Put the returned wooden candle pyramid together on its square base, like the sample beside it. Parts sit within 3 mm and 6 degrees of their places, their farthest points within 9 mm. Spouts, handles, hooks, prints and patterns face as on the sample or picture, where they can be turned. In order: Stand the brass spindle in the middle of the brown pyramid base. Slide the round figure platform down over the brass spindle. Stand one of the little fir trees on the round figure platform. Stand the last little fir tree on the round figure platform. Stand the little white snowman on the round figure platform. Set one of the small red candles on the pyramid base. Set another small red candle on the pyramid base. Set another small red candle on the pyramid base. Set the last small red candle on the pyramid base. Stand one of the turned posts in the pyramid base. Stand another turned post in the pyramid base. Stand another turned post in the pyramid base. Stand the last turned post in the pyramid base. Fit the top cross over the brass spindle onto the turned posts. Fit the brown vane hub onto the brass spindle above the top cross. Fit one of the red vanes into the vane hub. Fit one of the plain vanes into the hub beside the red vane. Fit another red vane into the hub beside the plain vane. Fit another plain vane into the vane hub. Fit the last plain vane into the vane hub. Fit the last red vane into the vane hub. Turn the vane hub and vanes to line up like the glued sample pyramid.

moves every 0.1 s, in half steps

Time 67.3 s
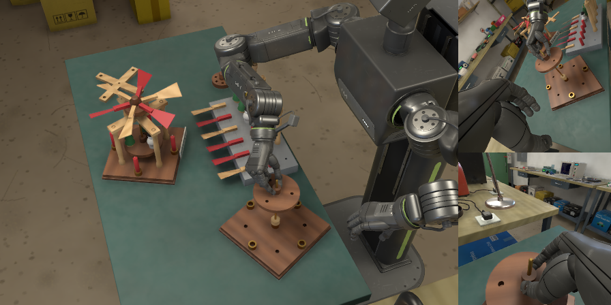C549 R527765448544582463438498422008t512524604i513551606m506538553r491536547l482535543e502748554 L573743404500600500591500458036t512485604i518437605m503436605r490436602l477434592e664708409

R505578505500502500500
R505578505e513540512
R505578505e514538510
R505576503499502502500e514538508
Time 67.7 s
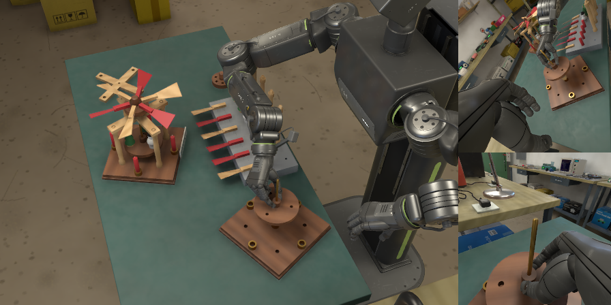C549 R527777449544582463437498422008t512524604i513551606m506538553r491536547l482535543e504756556 L573743404500600500591500458036t512485604i518437605m503436605r490436602l477434592e664708409

R505570503
R505558503500502500500
R505546505
R497498505500500500500
